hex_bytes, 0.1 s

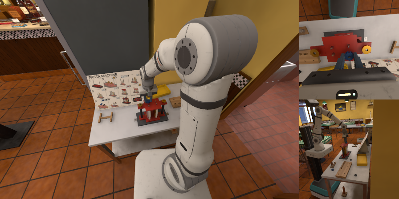R -11 520 453, 0 100 0, -97 0 -23, 27. Base. Camera 721, 0 75 66, 100 0 0

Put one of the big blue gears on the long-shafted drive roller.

8008008137FF7FB80E9D6800800800
